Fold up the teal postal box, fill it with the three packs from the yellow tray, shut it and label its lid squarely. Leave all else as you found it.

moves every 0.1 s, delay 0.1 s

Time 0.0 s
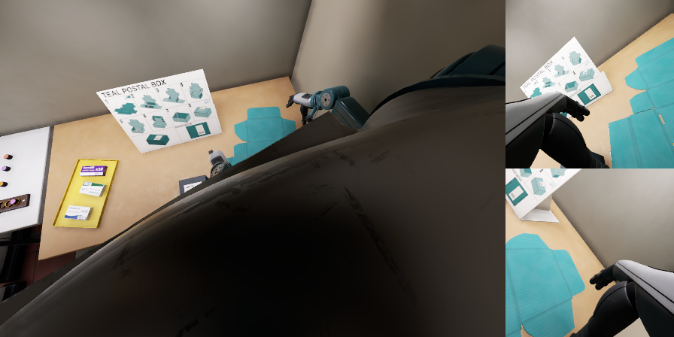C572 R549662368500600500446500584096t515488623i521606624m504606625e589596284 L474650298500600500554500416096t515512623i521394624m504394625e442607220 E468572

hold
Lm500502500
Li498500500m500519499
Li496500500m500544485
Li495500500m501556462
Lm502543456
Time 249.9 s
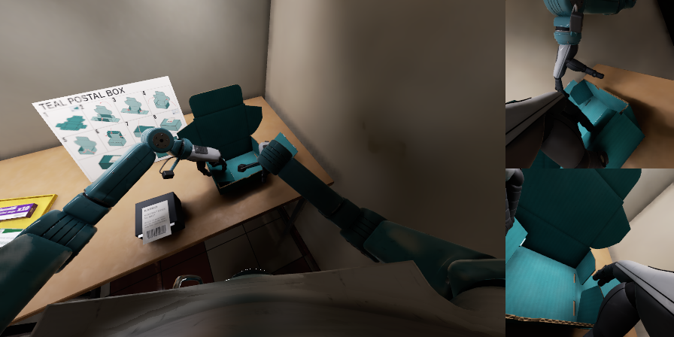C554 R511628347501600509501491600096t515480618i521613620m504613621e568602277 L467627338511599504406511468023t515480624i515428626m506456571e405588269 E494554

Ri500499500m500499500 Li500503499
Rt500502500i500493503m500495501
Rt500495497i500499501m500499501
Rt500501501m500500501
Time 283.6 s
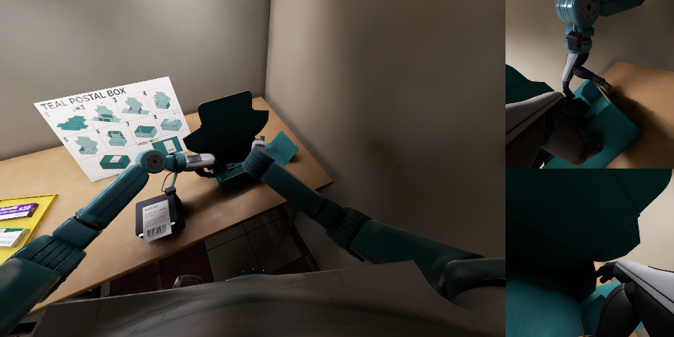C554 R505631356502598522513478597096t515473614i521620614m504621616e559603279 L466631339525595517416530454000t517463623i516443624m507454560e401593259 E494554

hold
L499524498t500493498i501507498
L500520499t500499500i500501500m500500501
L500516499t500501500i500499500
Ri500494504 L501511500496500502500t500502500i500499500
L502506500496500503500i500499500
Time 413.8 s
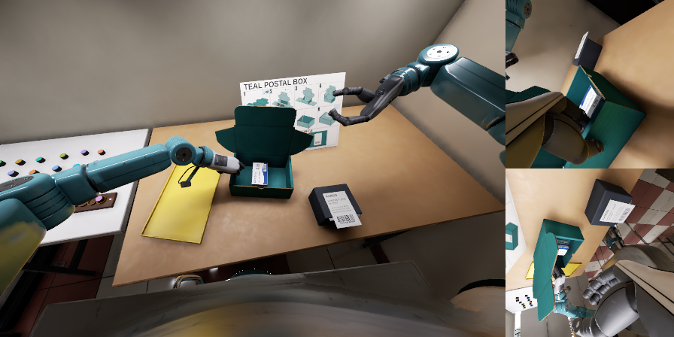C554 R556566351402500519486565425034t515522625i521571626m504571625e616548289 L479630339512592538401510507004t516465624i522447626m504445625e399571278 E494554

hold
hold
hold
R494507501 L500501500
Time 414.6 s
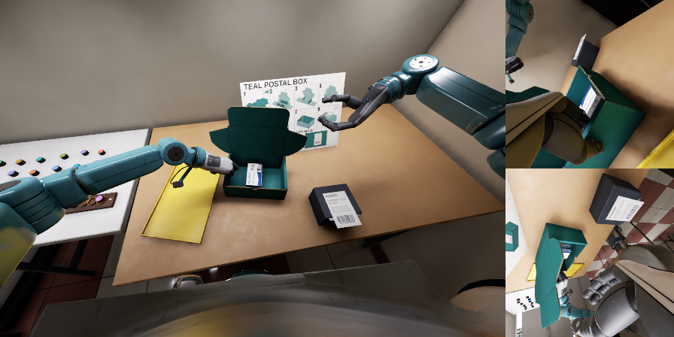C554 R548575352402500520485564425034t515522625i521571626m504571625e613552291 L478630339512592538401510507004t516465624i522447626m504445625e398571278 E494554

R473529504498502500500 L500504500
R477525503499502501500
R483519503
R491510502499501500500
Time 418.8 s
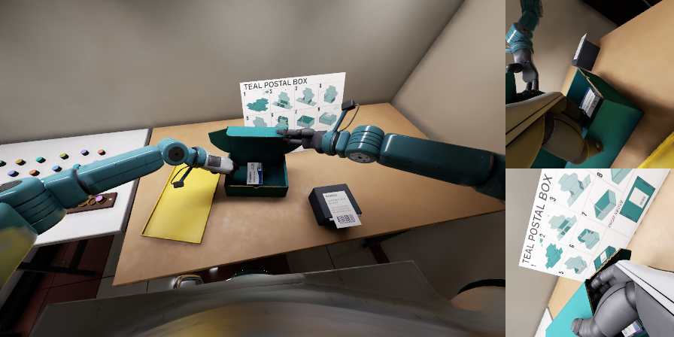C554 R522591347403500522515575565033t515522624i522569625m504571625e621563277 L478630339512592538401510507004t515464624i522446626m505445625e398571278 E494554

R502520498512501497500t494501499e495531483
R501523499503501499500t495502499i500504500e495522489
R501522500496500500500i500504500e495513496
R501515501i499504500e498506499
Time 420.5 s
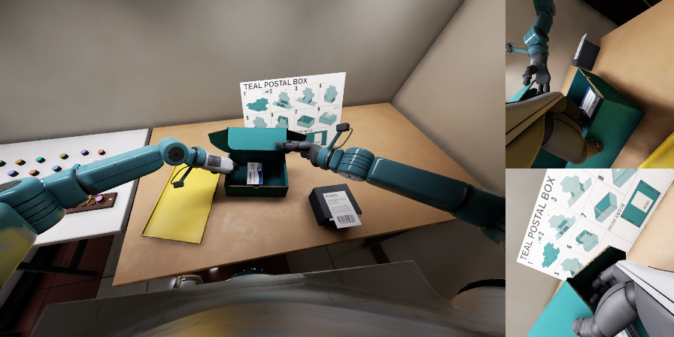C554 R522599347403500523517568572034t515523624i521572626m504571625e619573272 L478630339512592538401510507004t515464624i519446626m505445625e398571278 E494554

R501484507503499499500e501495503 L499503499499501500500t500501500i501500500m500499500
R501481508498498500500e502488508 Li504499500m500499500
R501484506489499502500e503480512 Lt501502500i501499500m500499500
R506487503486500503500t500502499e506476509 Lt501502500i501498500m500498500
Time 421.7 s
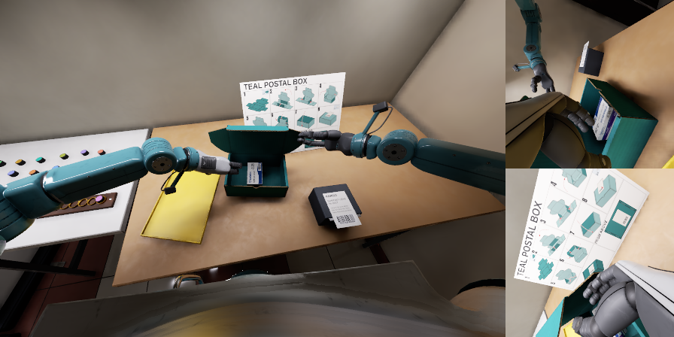C554 R540590346402500521513580559034t515523624i521572626m504571625e629553267 L478615331515581557401511511052t515487624i521420625m504420625e388568269 E494554

Rt500499500 L500486477515503496500
R500500500 L501491486510502498500
L501497495
hold
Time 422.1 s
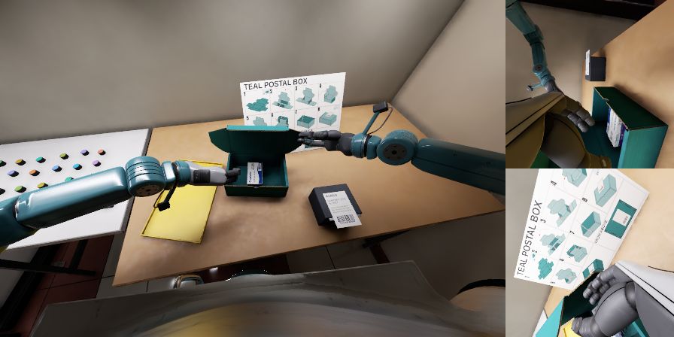C554 R539590346402500521513580559034t515522625i521572626m504571625e629553268 L478611325519571568402512515053t515487624i521420625m504420625e384570262 E494554

hold
hold
L500500500
hold
hold
R500500499
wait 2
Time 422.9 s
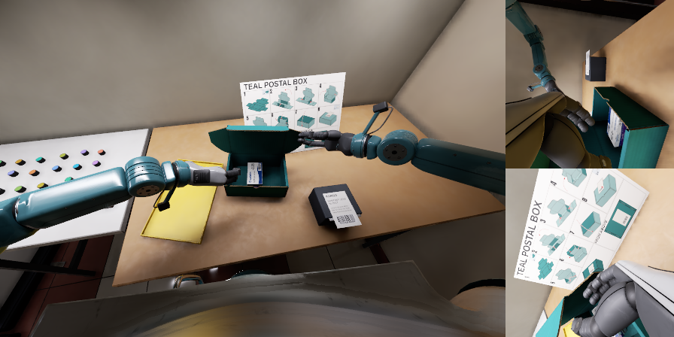C554 R540590345402500521513580559035t515522625i521572626m504571625e629553267 L478611325519571568402512516053t515487624i521420625m504420625e384570262 E494554

hold
B496500500
B485502500
B470504500
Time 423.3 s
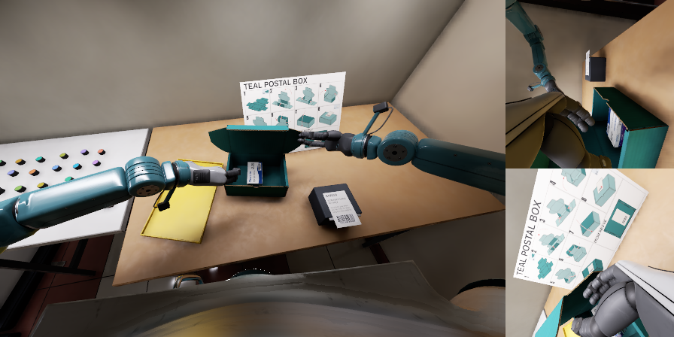C554 R539591345402500521513580559035t515522625i521572626m504571625e629553266 L478611325519571567402512515053t515487624i521420625m504420625e384570261 E494554

B460506500
B460506500
B471504500
B488501500
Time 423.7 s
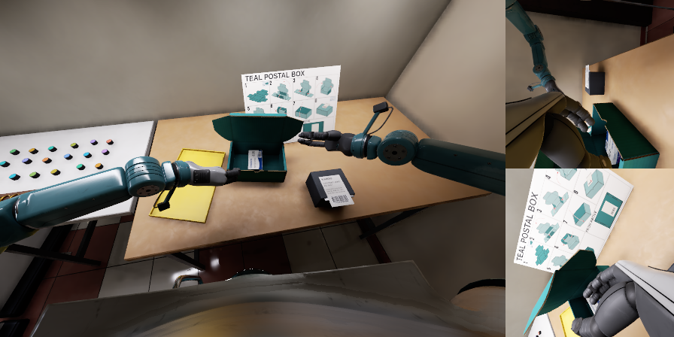C554 R540590346402500521513579559035t515522625i521572626m504571625e629553269 L478611325520571568402512516053t515487624i521420625m504420625e384570264 E494554

hold
hold
hold
hold
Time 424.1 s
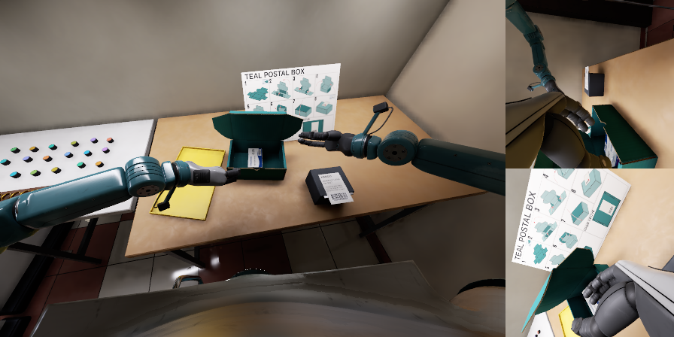C554 R540590345402500521513580559035t515522625i521572626m504571625e629553267 L478611325519571568402512516053t515487624i521420625m504420625e384570262 E494554

hold
hold
hold
R500499501502500499500
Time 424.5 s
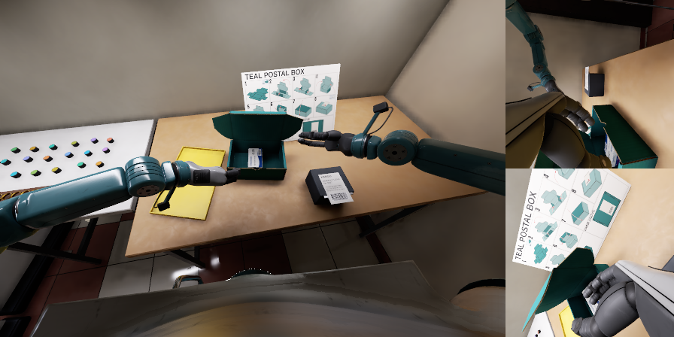C554 R540590345402500521513580559035t515522625i521572626m504571625e629553267 L478611325519571568402512516053t515487624i521420625m504420625e384570262 E494554

R502498505507499497500
R504496510515497493500
R505493514523495489500
R506491517530494486500
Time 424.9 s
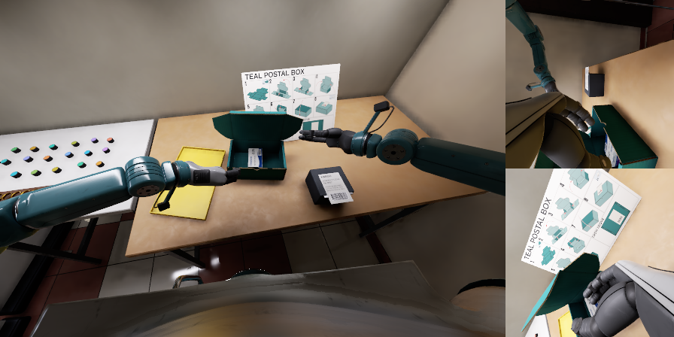C554 R541589349402505518517564575035t515522625i521572626m504571625e629554268 L478611325519571568402512516053t515487624i521420625m504420625e384570262 E494554

R507489519537492482500
R507488519542491477500
R507488518547490473500
R507490516550489469500
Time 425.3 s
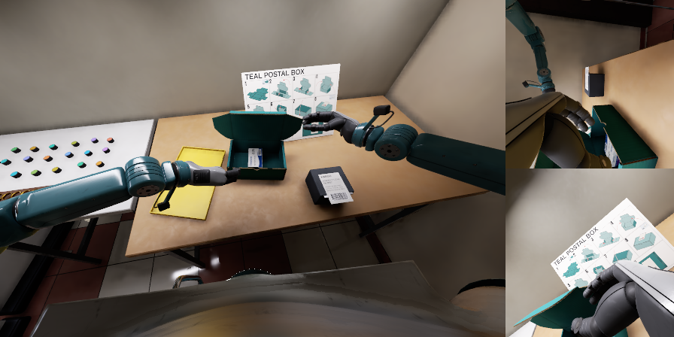C554 R544585357405528515516503599035t515522625i521572626m504571625e627555270 L478611325519571568402512516053t515487624i521420625m504420625e384570262 E494554

R506492513553488466500
R505496510554487464500
R504501507554487463500
R503506504553486463500
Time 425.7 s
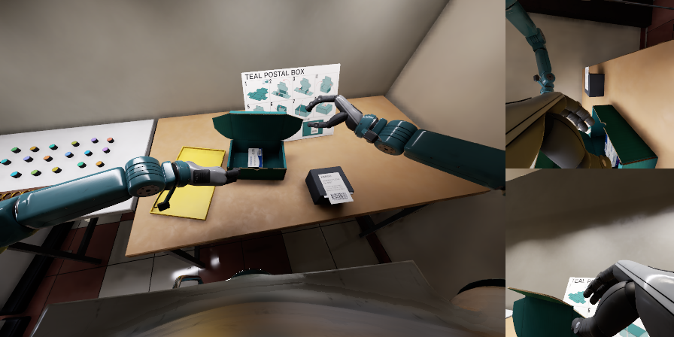C554 R547584362427557536474426563035t515522625i521572626m504571625e626558272 L478611325519571568402512516053t515487624i521420625m504420625e384570262 E494554

R503511501551486463500
R503514500548485464500e495509504
R504517499544485466500
R506520498539485468500
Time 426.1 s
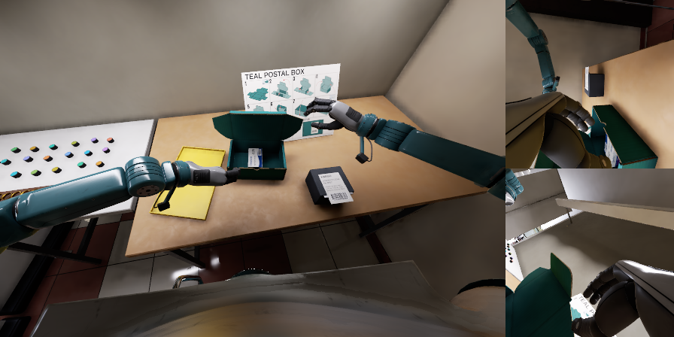C554 R549590363445555563428431498035t515522625i521572626m504571625e624561274 L478611325519571568402512516053t515487624i521420625m504420625e384570262 E494554

R506519497534486472500
R506518497528487477500
R505516497522489481500e497505502
R504513498516491486500
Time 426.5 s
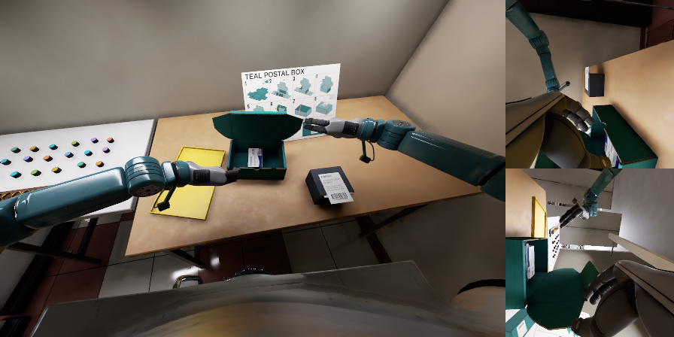C554 R552597362449544574414465462035t515522625i521572626m504571625e622562275 L478611325519571568402512516053t515487624i521420625m504420625e384570262 E494554

R503509498510494491500
R502505499505497495500
hold
hold
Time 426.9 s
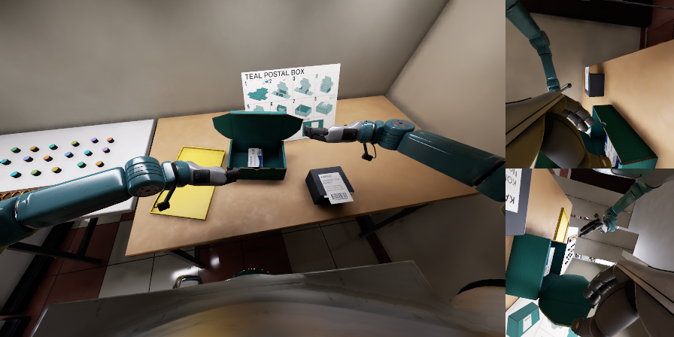C554 R552599362449542575414474456035t515522625i521572626m504571625e622563275 L478611325519571568402512516053t515487624i521420625m504420625e384570262 E494554

hold
R498501499500501500500t500496500i500504500m500505500 L496502507505499495500
R496503499500502500500t500491500i500508500m500509500 L492504515510499490500
R494505503500502500500 L488504521512500488500
R493506508 L486502526513501489500
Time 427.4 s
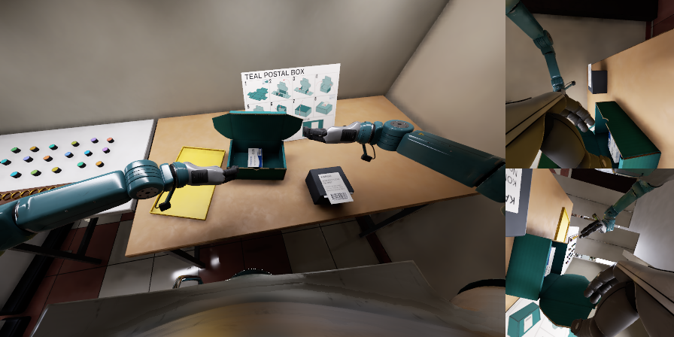C554 R551600362450543575413474458045t515517625i521577626m504577625e622564276 L476611329525562574403520516053t515487624i521420625m504420625e382570260 E494554

R495504508 L484497530512502491500e499465523
L483494531510503493500
L483491530508506494500
L480488535507509496500
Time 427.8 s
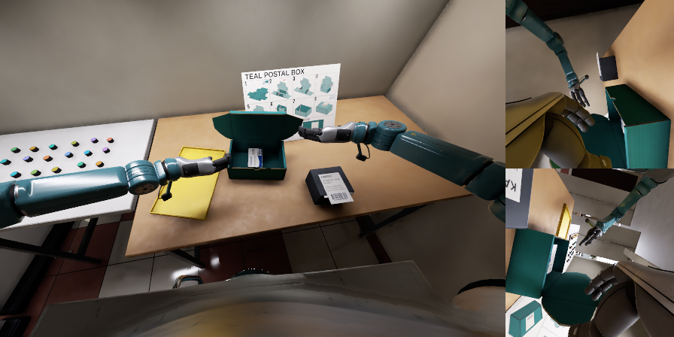C554 R549601364450542576413474458052t515513625i521580626m504580625e620565277 L469610342535546582407528524053t515487624i521420625m504420625e383556270 E494554

L477484542505512498500
L476481544502515501500
L478481542500516503500
L490490535499511503500
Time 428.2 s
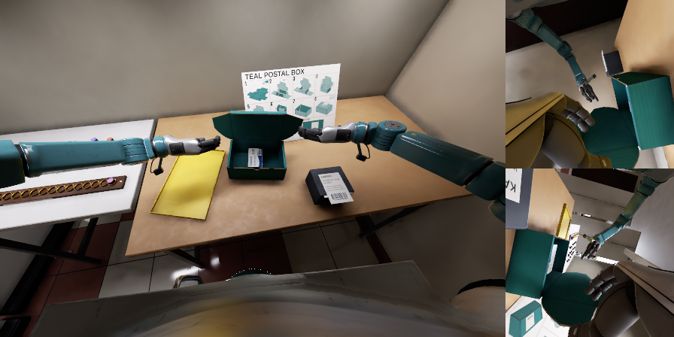C554 R550601364450543576413474458052t515513625i521580626m504580625e620565277 L460602359551540576414528543053t515487624i521420625m504420625e394545284 E494554

L502500526499505502500
L505504514
L502502505500500500500
hold
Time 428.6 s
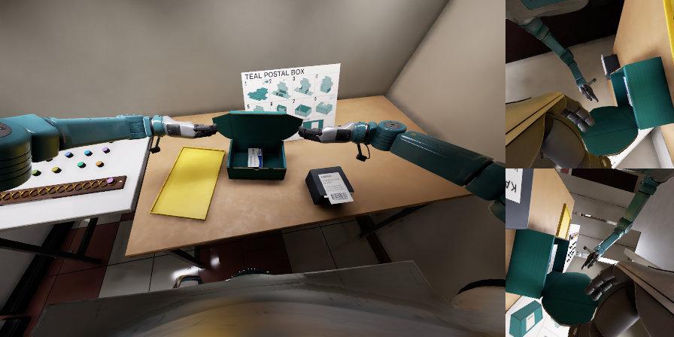C554 R549601364450543576413473458052t515513625i521580626m504580625e620565277 L460602368556543571417526550053t515487624i521420625m504420625e402548289 E494554

R500500500
hold
hold
R495504508 L505504507500499500500
R490507516500499500500 L511508513500498500500
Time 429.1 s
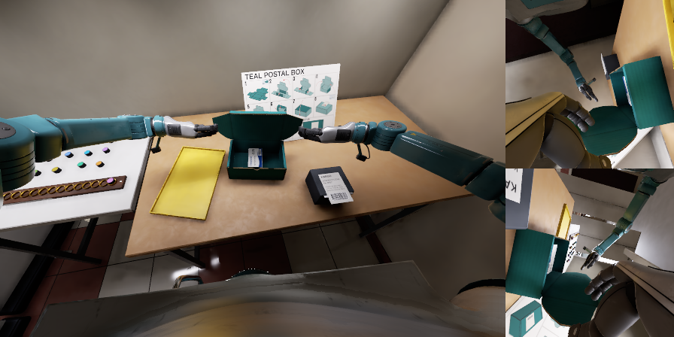C554 R549602365450542576413474458052t515513625i521580626m504580625e619565279 L461602369556543571417526549053t515487624i521420625m504420625e404549290 E494554

R488509520500498500500 L515510517500498500500
R488508520500498500500 L515509516500498500500
R484506516 L518506510500498500500
R481504511500501499500 L521503505500496501500
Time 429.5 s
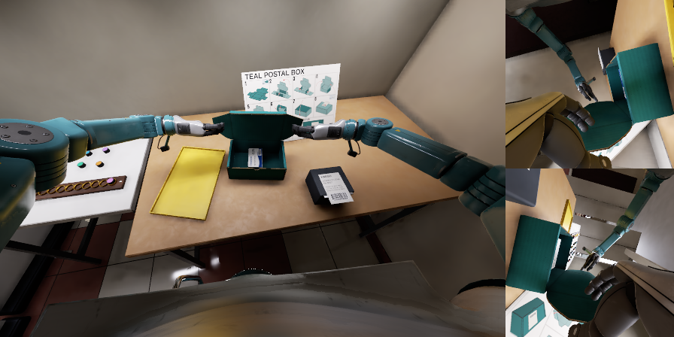C554 R544605372448542574414473456052t515513625i521580626m504580625e611569286 L466606375554543572416527547053t515487624i521420625m504420625e413554293 E494554

R481503505500505497500 L518502501500492504500
R482501501500509494500 L512501498501488507500
R488501497500513492500 L508501495501485509500t500499500
R492501495500515491500 L507501494500485509500
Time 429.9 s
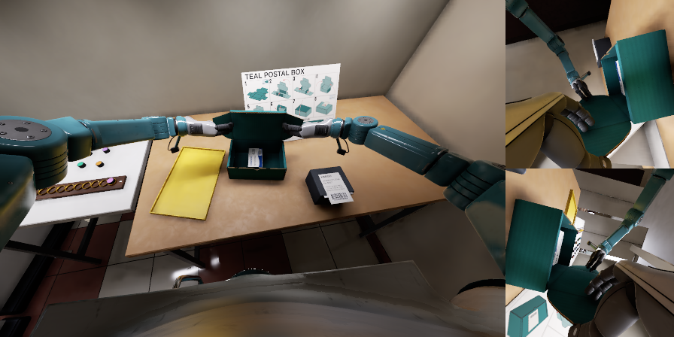C554 R537606374461546580408480467054t515510624i521580626m504580625e611568286 L472607375537546580407518533054t515489624i521420625m504420625e407550291 E494554

R493502495500516491500t501503500 L506501495500485509500
R492502495500516491500t501505500 L506502495500485509500i500501500
R492501494500515492500 L507503494500485509500t500492500i500504500m500502500
R494501495499515492500t501504500i500499500e491458522 L507502494500486508500t501486499i500507499m500504499
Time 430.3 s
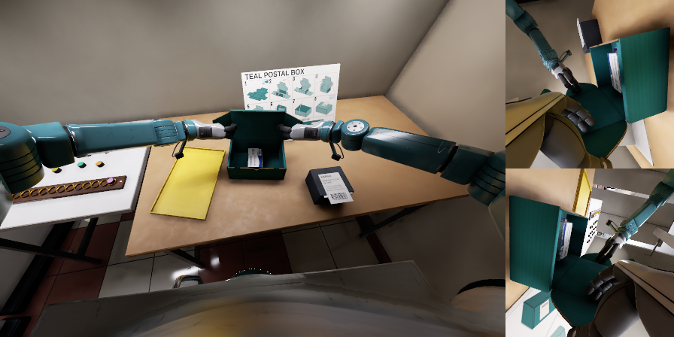C554 R535607373484549586401491486056t515509624i521580626m504580625e613555290 L473608374515549586401507514056t515491624i521420625m504420625e400554287 E494554

R494503495499516491500t500509500i500495500m500498500 L508502495500486508500t501481498i499510499m500505499
R493504495499517490500t500514499i500492499m500496499 L509503495500485509500t500497500i500496500m500498500
R491504495499517490500t500517499i500491499m500495499 L510503495500484509500t500503500
R489503496499516490500t500501500i500505500m500502500 L511503496501484508500t500507501m500496501
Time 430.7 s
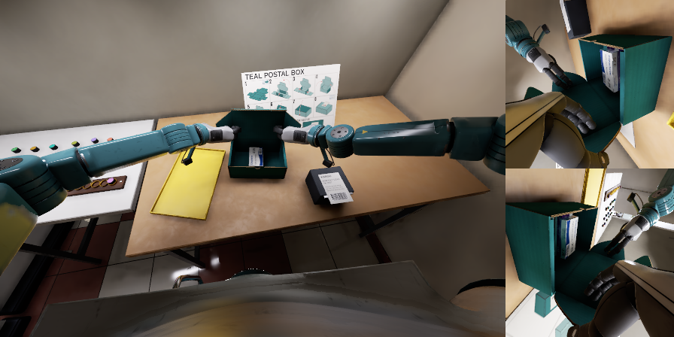C554 R534608371510549586401503510045t515515624i521574625m504578625e605544299 L475609371490550586400494492045t515483624i521425625m504422625e404569283 E494554

R484503496499512492500 L516502497501489505500t500503500
R479502496499506495500t500492501 L521501497500495502500
R482500494500498501500t500496500 L517500494500503498500t500498500
R490499491500491505500 L509499490500509495500t500497500
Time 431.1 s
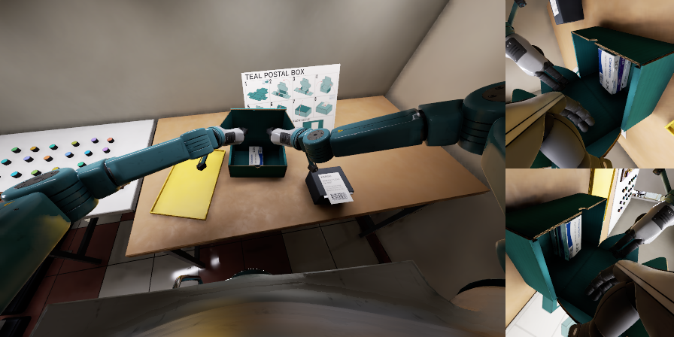C554 R527609369524548584403511522054t515511625i521580625m504580625e597543305 L482609369479549584402489482056t515490624i521420625m504420625e410573284 E494554

R497499491500491505500t500501500 L503499491500508495500t500496500
Rt500502500
Rt500503500 L500500500500501499500t500496500
Rt500504500 Lt500496500
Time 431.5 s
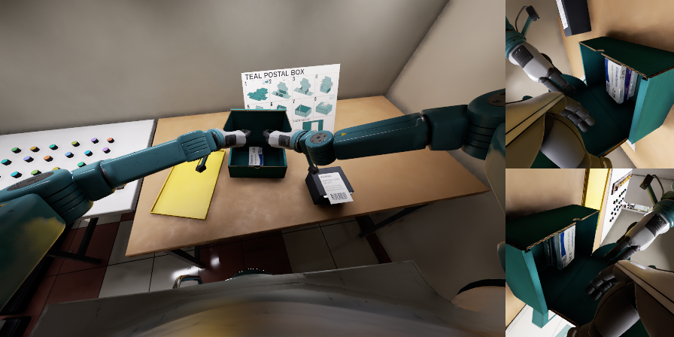C554 R526609367515549586401507514055t515510624i521580625m504580625e600544302 L483609367487550586401493489054t515488624i521420625m504420625e407573283 E494554

hold
Rt500504500
R500500500t500501500i500496500m500496500 L501500500t500499500i500505500m500504500
R499500499500498501500t500499500i500495500m500495500 L502500500500501499500t500501500m500505500
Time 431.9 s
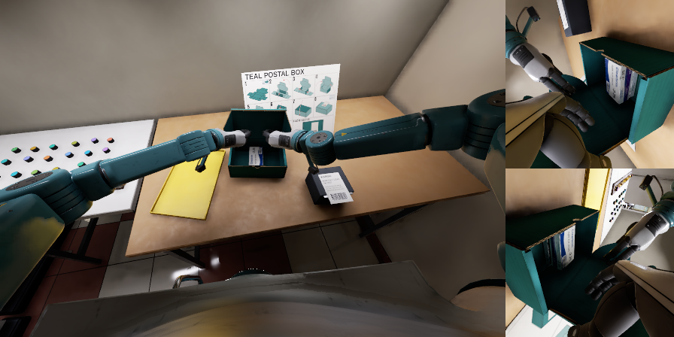C554 R526609367515549586401507514053t515512624i521580625m504580625e600544302 L483609367487550586401493489052t515487624i521420625m504420625e407573283 E494554

R498500499500497502500i500495500 L502500499500503499500i500505500m500505500
R498500499500497502500i500495500m500495500 L502500499500503499500i500505500m500505500
R498500499i500495500m500495500 L502499499500503498500i500505500m500505500
R498499499500498501500i500495500 L502500499500503498500i500504500m500505500
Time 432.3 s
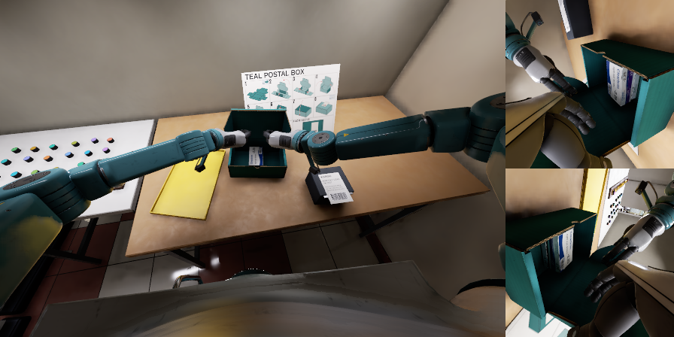C554 R525609366511550586401505510049t515509624i521573625m504573625e602545302 L484609367492550586400496493048t515490624i521427625m504427625e406572283 E494554

R498499499500497502500i500495500m500495500 L502500499500502499500i500504500m500505500
R498500499500497502500i500495500m500496500 L502500499500502499500i500504500m500505500
R498500499500497501500i501495500m500496500 L502499498500503498500i500504500m500505500
R498500499500497501500i501494500m500495500 L501500499500503498500i500504500m500505500
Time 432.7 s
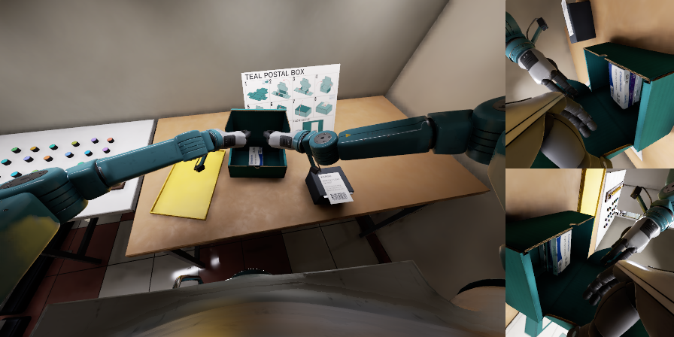C554 R524608366506550587400502505043t515509624i521566626m504568625e603545301 L485609366497550587400498498042t515490624i521433625m504434625e405571283 E494554

R498499499500497502500i500494500 L502500499500503498500i500504500m500505500
R498499498500497502500i500494500m500495500e501500499 L503500499500503499500i500504500m500505500
R498500499i500494500m500495500 L502499499500502499500i500504500m500505500
R498500500500499501500i500494500m500495500 Li500504500m500505500
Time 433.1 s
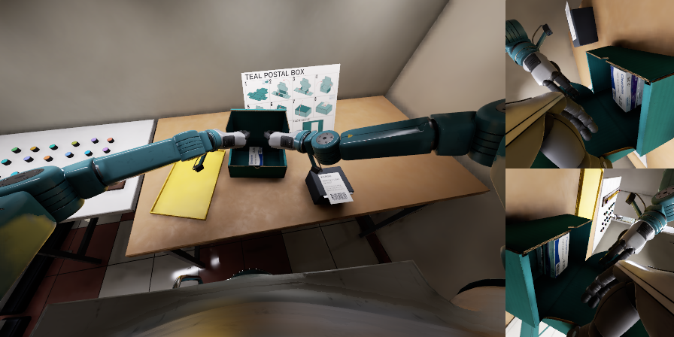C554 R523608365502550587400500502038t515508624i521560626m504562625e604546300 L485609366500550587400500501038t515490624i521437625m504439625e404570283 E494554

Ri500494500m500495500 Li500504500m500505500
Ri500494500m500495500 L501500500i500505500m500505500
R500500500i500494500m500495500 Li500505500m500505500
Rm500495500 Li500505500m500505500
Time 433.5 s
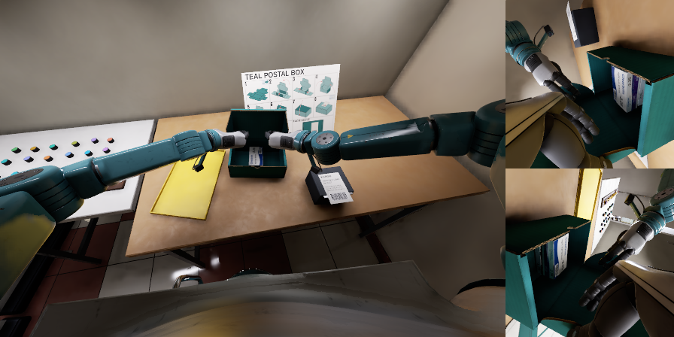C554 R523608365501550587400500502032t515508624i521553626m504556625e604546300 L486609366501550587400500501032t515490624i521442625m504445625e405570283 E494554

Rm500495500 Li500505500m500505500
Rt500507500i500496499m500499500 Li500505500
Rt501519498i499490496m500497498 Lt500493500m500501500
Rt502534494i498482491m500494496 Lt501481498i499507496m500503497
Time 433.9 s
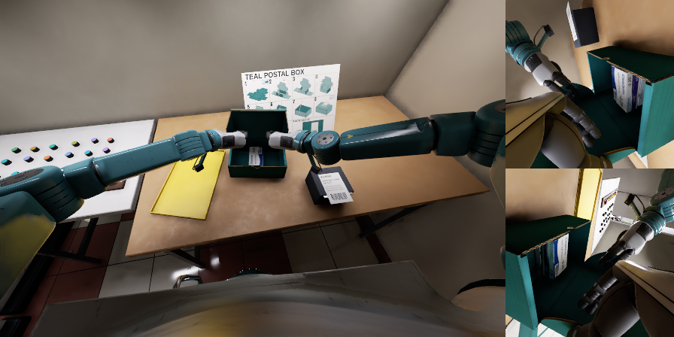C554 R523608365501550587400500502016t515517624i521545624m504552624e604546300 L486609366501550587400500501025t515489624i521448625m504450625e405570283 E494554

Rt504543487i497476486m501489493 Lt502467494i499514492m500508495
Ri498483489 Lt503457486i498521487m501512493
Rt503532487i497481488m500490496 Li498515491m501509495
Ri497480487m500494499 Lt503470487i497519491m501510496
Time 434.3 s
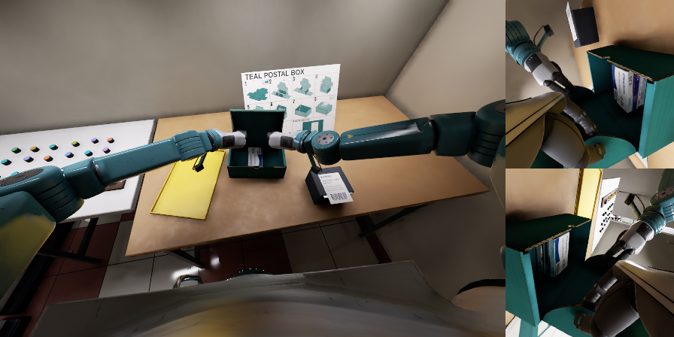C554 R523608365501550587400500502000t516529622i520541622m505542619e604546300 L485609366501550587400500501000t517469622i521456621m504457621e405570283 E494554

Rt503532486i497479486m500493499 Li497520491m501509497
Rt503534485m500493498 Lt503469486i497522488
Rt503535485 Lt503466485i497522487
Lt503464484
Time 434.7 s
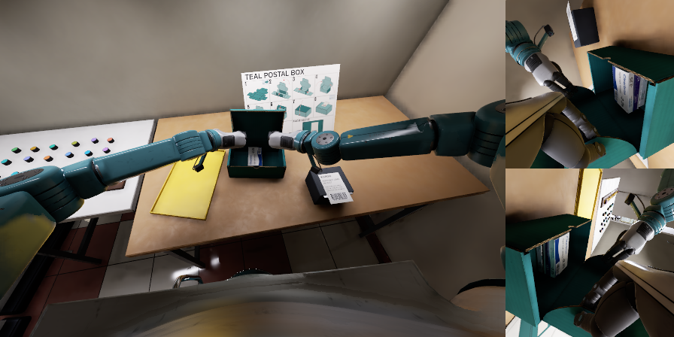C554 R523608365502550587400500502000t516528623i520540622m505540621e604546300 L486609366501550587400500501000t517471623i520458622m505459622e405570283 E494554

R499501500500500499500 L501501499
R496504498501503498500m501493496 L503504498502496502500
R494507495502506496500 L504507495503493504500
R495510492 L503511492504494503500
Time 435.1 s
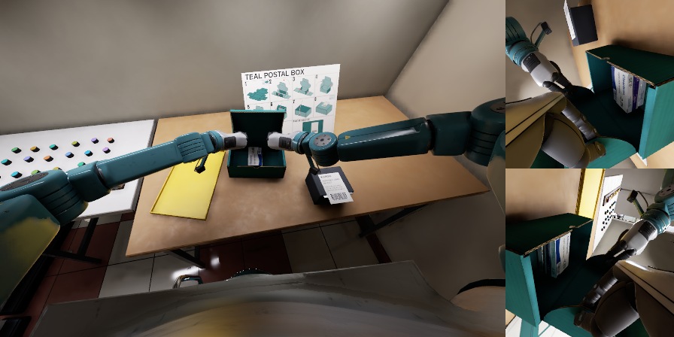C554 R522610364507548587400503507000t516528623i520541622m505540621e601546302 L486610365495548588400497496000t517471623i520458622m505459622e407575282 E494554

R497512490501502499500 L502512491504498501500
R499514490502500500500 L500514490504500500500
R500515490 L499515491504501500500
R503515491501497501500 L497516491503502499500
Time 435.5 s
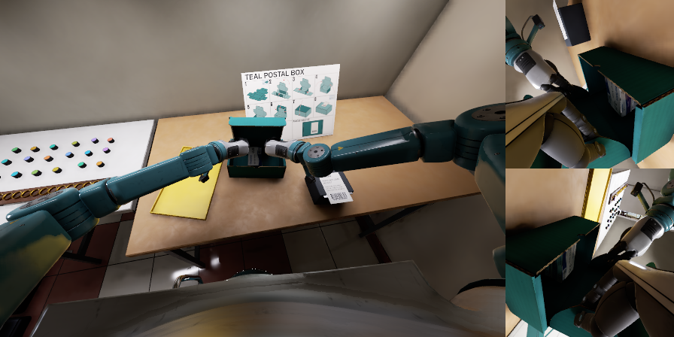C554 R522614360509545589400503508000t515528623i520541622m505539621e601551301 L486614361493541591400497494000t516471623i520458622m505460622e407582276 E494554

R504516492501496502500 L495517492503504498500
R506516493501494503500m501493495 L493517493503506497500
R508513494501494503500 L491514495502506498500
R506509497500496502500 L494510497
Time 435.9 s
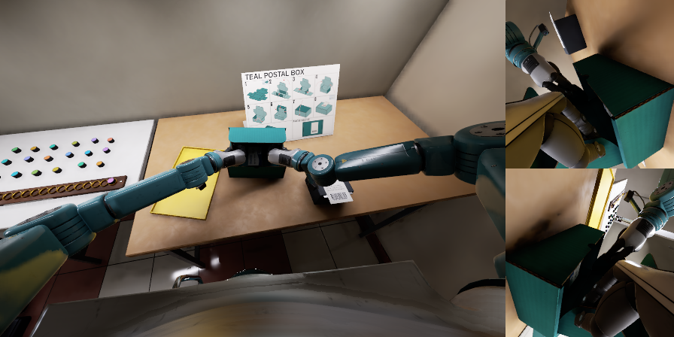C554 R524619358501543590400500501000t515529623i520541622m505540621e605557297 L484619358501537593400500501000t515470623i520458622m505459622e404586271 E494554

L498506499499501499500
hold
hold
Rt505535486m501491494 L498503500499500500500t504474490i498516491m500505497
L497503500t501492498i499505498m500502499
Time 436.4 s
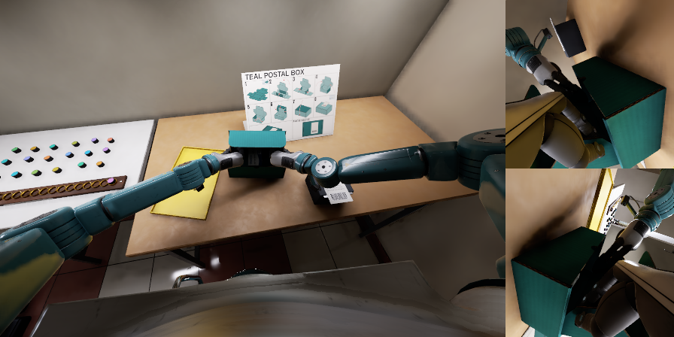C554 R524619357500543590400499500000t514529623i520540622m505540621e606557296 L484619358502537593400501502000t515470623i520459622m505459622e404586270 E494554

L497503500t500501500i500499500m500499500
L497503501t500501500m500499500
L496502501t500501499i501497501m500498500
L496500499t501500499i501496502m500497500
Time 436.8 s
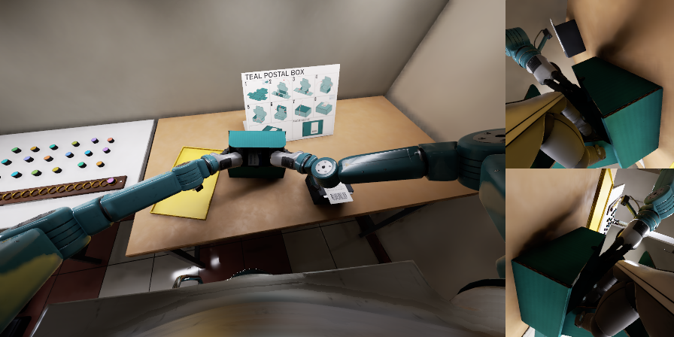C554 R524619357500543590400499500000t514529623i520541622m505540621e606557296 L483620358502537593400501502001t514474624i520459622m505458622e403586270 E494554

Rt506534485m501490493 L497497492t501503500i501487502m500490501
L497494484t501506501i501480501m500483502
L498492479t500504501i500478501m500482502
L496492479t500500501i500485502m499487502
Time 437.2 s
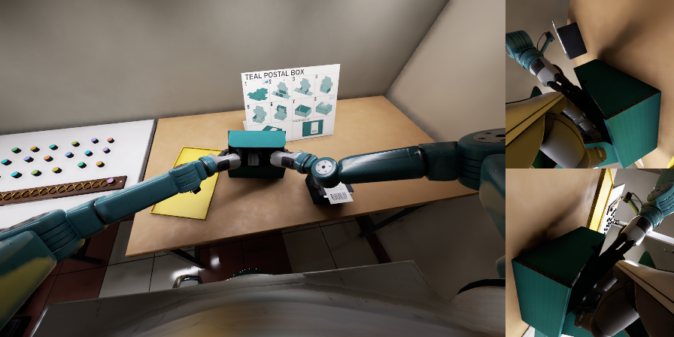C554 R524619357500543590400499500000t514529623i520540622m505540621e606557296 L481618352502538593400501502022t515478624i521441624m505442624e399586266 E494554

L487491480t500496501i500494502
L476492482t500495501
L468493485t500495500
Ri497480487m501489492 L465494488t500496500
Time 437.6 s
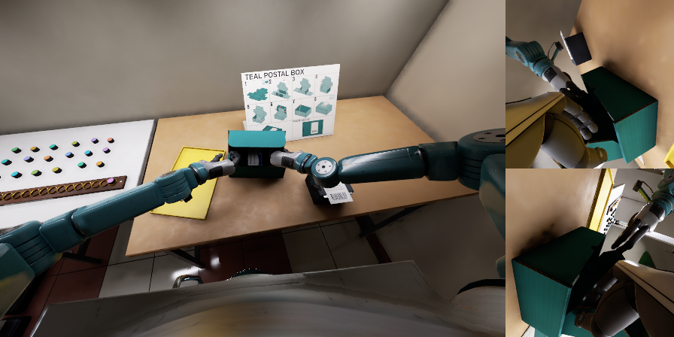C554 R524619357500543590400499500000t514529623i520540622m505540621e606557296 L473614344502538593400501502024t515474625i521435626m504435625e390583259 E494554

L468495490
L475496492
L486498496
hold
